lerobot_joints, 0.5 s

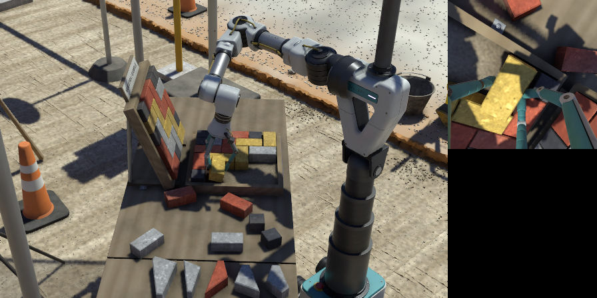R joints 74 92 -87 127 -110 77 -100, 354 -408 924, 17 -14 -98, 72 -66 22, 31, tips 0 -56 199, 5 1 198, -5 1 198. Torso joints 410. Base. Camera 1497 1019 2288, -53 -62 -58, -76 64 0
{"j1.pos": 74.5, "j2.pos": 92.1, "j3.pos": -86.7, "j4.pos": 126.9, "j5.pos": -110.3, "j6.pos": 76.5, "j7.pos": -99.6, "grip.pos": 18, "thumb_x.pos": 0.0, "thumb_y.pos": -56.2, "thumb_z.pos": 199.4, "index_x.pos": 5.0, "index_y.pos": 1.1, "index_z.pos": 197.8, "middle_x.pos": -4.5, "middle_y.pos": 1.0, "middle_z.pos": 197.6, "t1.pos": 409.8, "forward.pos": 0.0, "left.pos": 0.0, "turn_left.pos": 0.0}

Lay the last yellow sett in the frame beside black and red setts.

{"j1.pos": 72.8, "j2.pos": 91.2, "j3.pos": -87.9, "j4.pos": 126.1, "j5.pos": -112.2, "j6.pos": 74.6, "j7.pos": -98.6, "grip.pos": 17, "thumb_x.pos": 0.0, "thumb_y.pos": -33.7, "thumb_z.pos": 197.7, "index_x.pos": -6.2, "index_y.pos": -14.1, "index_z.pos": 190.2, "middle_x.pos": 6.6, "middle_y.pos": -14.3, "middle_z.pos": 190.0, "t1.pos": 409.9, "forward.pos": 0.0, "left.pos": 0.1, "turn_left.pos": 0.0}
